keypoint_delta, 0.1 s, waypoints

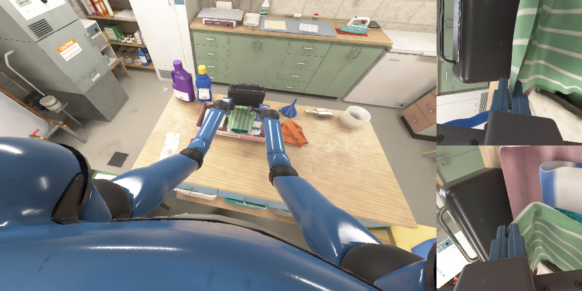R 251 670 680, -4 59 80, -14 79 -59, 4. L 82 659 713, 34 60 72, -13 79 -60, 6. Base. Camera 797, 0 85 53, 100 0 0

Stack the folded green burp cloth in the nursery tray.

R491510465500506496498511489 L489517456501499501500506496 B500501500
